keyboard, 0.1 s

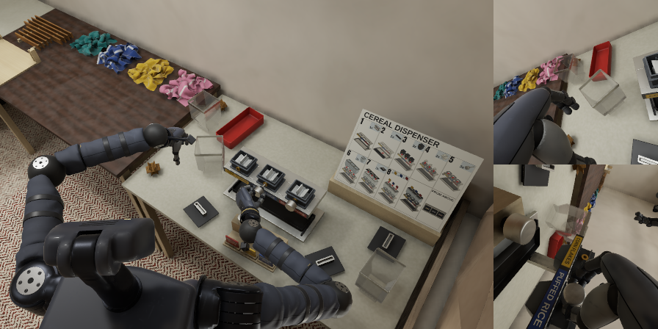R -17 1144 781, 56 38 74, -80 1 60, 27, tips 15 26 124, 24 66 125, 6 69 125, -10 43 55, -22 42 50. L -284 1029 887, 0 100 0, -16 0 -99, 77, tips 15 -1 124, 24 -92 126, 6 -93 126, -10 -40 66, -22 -39 59. Base. Camera 1337, -4 78 62, 100 5 0

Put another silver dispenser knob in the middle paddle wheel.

R> d2 w2 x15
